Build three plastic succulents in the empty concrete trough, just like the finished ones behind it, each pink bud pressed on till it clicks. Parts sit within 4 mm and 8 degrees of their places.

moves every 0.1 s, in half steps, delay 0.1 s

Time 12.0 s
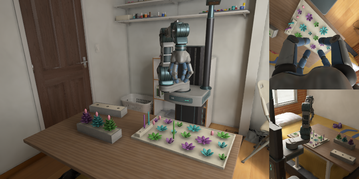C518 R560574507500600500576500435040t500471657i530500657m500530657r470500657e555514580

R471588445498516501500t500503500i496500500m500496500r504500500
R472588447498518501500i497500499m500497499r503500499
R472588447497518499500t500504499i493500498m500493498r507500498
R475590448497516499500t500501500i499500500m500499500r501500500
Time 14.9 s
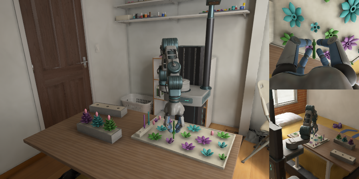C518 R549635484500600500558500419029t500476657i524500657m500524657r476500657e552529544

R500504500
hold
Rt500504500i495500500m500495500r505500500
hold
Rt500505500i495500500m500495500r505500500
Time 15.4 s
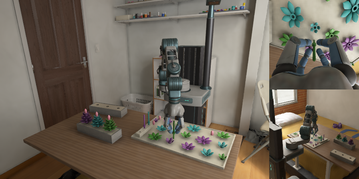C518 R549636484500600499558499419028t500476657i524500657m500524657r476500657e552529543

Rt500505500i495500500m500495500r505500500
Rt500505500i495500500m500495500r505500500
Rt500505500i495500500m500495500r505500500
Rt500505500i495500500m500495500r505500500
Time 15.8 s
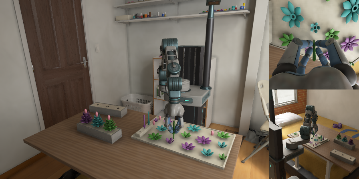C518 R549636484500600499558499419015t500483657i517500657m500517657r483500657e552529543

Rt500505500i495500500m500495500r505500500
Rt500505500i495500500m500495500r505500500
Rt500505500i495500500m500495500r505500500
Rt500502499i497500498m500496498r503500498
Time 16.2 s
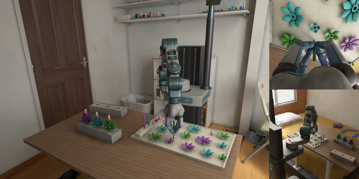C518 R549636484500600499558499419006t500488658i513500658m500513658r487500658e552529543

Rt500505496i491500494m500491494r509500494
Rt500509494i486500491m500485491r514500491
Rt500510494i485500491m500485491r515500491
hold
